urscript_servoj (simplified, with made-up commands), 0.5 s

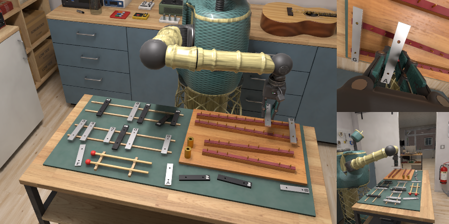R joints 108 14 86 106 107 86 -76, 584 170 132, -1 -1 -100, -22 -98 1, 23. Torso joints 506. Base. Camera 1680 -252 977, -79 0 -61, -1 100 1
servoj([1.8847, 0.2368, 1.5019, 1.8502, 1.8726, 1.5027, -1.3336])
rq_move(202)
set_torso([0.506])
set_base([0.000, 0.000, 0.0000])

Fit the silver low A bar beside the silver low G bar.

servoj([1.8443, 0.0975, 1.4661, 1.7138, 1.8290, 1.4584, -1.3367])
rq_move(223)
set_base([0.000, 0.000, -0.0001])
